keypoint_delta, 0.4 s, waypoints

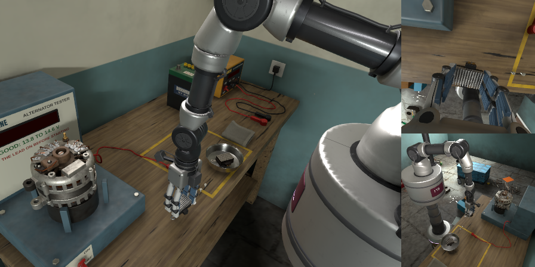R 23 653 558, 0 100 0, 64 0 77, 61. Camera 723, 7 58 81, 99 -12 0

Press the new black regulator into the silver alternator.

R478422485538499503468499492
